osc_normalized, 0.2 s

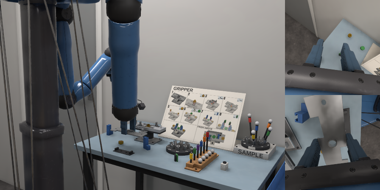R 353 93 100, 1 1 -100, -97 -26 -1, 59. L 466 325 297, 52 49 -70, 68 -73 0, 41. Base. Camera -596 -1072 549, 65 73 -18, 75 -66 1

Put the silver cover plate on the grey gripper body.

[0.278, 0.071, 0.130, 0.000, 0.000, 0.000, 0.00, 0.000, 0.000, 0.000, 0.000, 0.000, 0.000, 0.12, 0.000, 0.000, 0.000]
